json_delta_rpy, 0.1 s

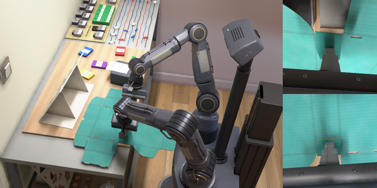R 408 -74 58, -1 27 -96, 100 1 0, 0. L 407 80 58, 0 -27 -96, 100 2 0, 0. Base. Camera 178 1215 1330, 11 -74 -67, -98 -20 6

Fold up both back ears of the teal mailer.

{"right": {"position": {"x": -0.3, "y": 1.2, "z": 3.3}, "rotation": {"roll": -0.3, "pitch": -0.2, "yaw": 0.0}}, "left": {"position": {"x": 0.4, "y": -1.5, "z": 3.1}, "rotation": {"roll": 0.2, "pitch": 0.1, "yaw": -0.1}}}
